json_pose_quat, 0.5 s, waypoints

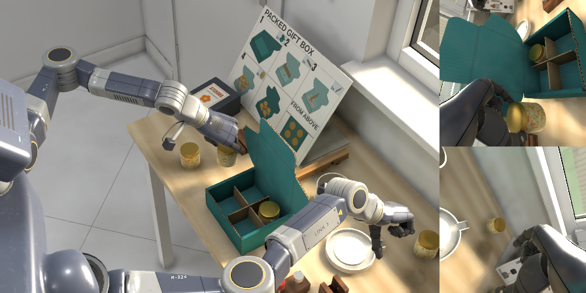R 762 -315 965, 7 -42 -91, 99 17 0, 51, tips 15 1 124, 15 92 125, 7 43 74, -10 40 66, -21 39 59. L 599 148 942, 34 24 -91, -57 82 0, 32, tips 15 -15 124, 15 -79 125, 6 -45 63, -10 -43 56, -22 -42 51. Base. Camera 60 -774 2104, 33 59 -74, 86 -50 -1
{"right": {"position": [0.762, -0.315, 0.965], "rotation": [0.166, 0.631, 0.745, -0.139], "gripper": 0.051, "thumb": [0.015, 0.001, 0.124], "index": [0.015, 0.092, 0.125], "middle": [0.007, 0.043, 0.074], "ring": [-0.010, 0.040, 0.066], "little": [-0.021, 0.039, 0.059]}, "left": {"position": [0.599, 0.148, 0.942], "rotation": [0.205, -0.291, 0.932, 0.066], "gripper": 0.032, "thumb": [0.015, -0.015, 0.124], "index": [0.015, -0.079, 0.125], "middle": [0.006, -0.045, 0.063], "ring": [-0.010, -0.043, 0.056], "little": [-0.022, -0.042, 0.051]}, "base": [0.000, 0.000, 0.000]}

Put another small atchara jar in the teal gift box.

{"right": {"position": [0.762, -0.316, 0.964]}, "left": {"position": [0.621, 0.050, 0.935], "rotation": [0.206, -0.291, 0.932, 0.065], "gripper": 0.017, "thumb": [0.016, -0.033, 0.121], "index": [0.017, -0.061, 0.122], "ring": [-0.010, -0.043, 0.055], "little": [-0.021, -0.041, 0.051]}}
